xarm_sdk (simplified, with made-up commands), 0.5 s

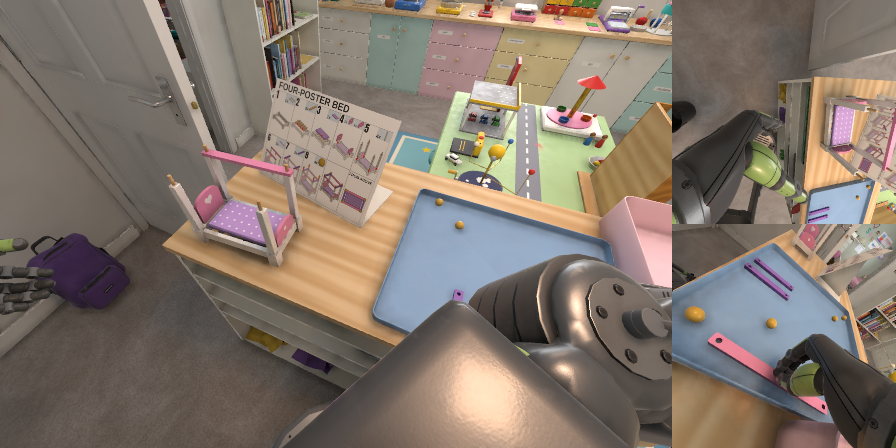R -95 -640 27, -1 1 -100, 91 41 0, 0, tips 16 46 123, 24 52 125, 7 48 124, -10 43 57, -22 42 52. L 505 164 286, -17 -90 -40, -38 -32 87, 96, tips 15 12 123, 21 -106 124, 4 -106 125, -13 -107 122, -28 -104 102. Base. Head -37 49. Camera 81 -48 613, 52 -39 -76, -61 -80 0
right.set_servo_cartesian([-94.8, -640.4, 27.0, -179.9, -0.7, 114.5])
right.set_gripper_position(0)
right.move_thumb(16.2, 46.1, 123.4)
right.move_index(23.7, 51.5, 124.8)
right.move_middle(6.9, 47.8, 124.1)
right.move_ring(-9.8, 42.8, 56.6)
right.move_little(-21.8, 41.5, 51.7)
left.set_servo_cartesian([505.2, 164.0, 285.9, 114.8, -16.5, -18.3])
left.set_gripper_position(850)
left.move_thumb(15.0, 12.0, 123.1)
left.move_index(21.1, -105.7, 124.2)
left.move_middle(4.0, -106.2, 125.3)
left.move_ring(-12.6, -106.9, 121.5)
left.move_little(-28.1, -104.4, 102.2)
base.move(0.0, 0.0, 0.0)
head.move(-37.3, 49.5)

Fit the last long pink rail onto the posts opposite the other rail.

right.set_servo_cartesian([-90.2, -634.7, 39.3, -179.9, -0.7, 114.4])
right.move_thumb(16.3, 52.3, 119.3)
right.move_index(23.6, 51.5, 124.1)
right.move_middle(5.7, 48.9, 123.1)
right.move_ring(-10.4, 43.1, 56.9)
right.move_little(-22.1, 41.7, 52.0)
left.set_servo_cartesian([505.1, 164.0, 285.9, 114.7, -16.5, -18.3])
base.move(-0.1, -0.1, 0.0)
